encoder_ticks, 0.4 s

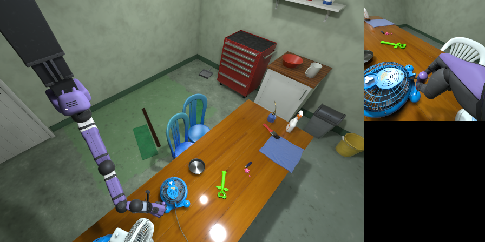R joints 12 45 37 -60 -43 33, 636 91 965, -19 43 -88, 93 37 -3, 1, tips 17 31 121, 16 63 122, 7 32 70, -8 28 64, -17 31 56. Torso joints 409. Base. Camera 967 -40 2238, -48 44 -76, 68 73 0
2183,2563,2469,1370,1564,2425,1,17,31,121,16,63,122,7,32,70,-8,28,64,-17,31,56,409,0,0,2048

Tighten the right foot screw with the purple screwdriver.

2163,2431,2706,1454,1498,2582,0,21,68,101,24,23,103,7,32,70,-8,29,63,-16,31,57,409,0,0,2048
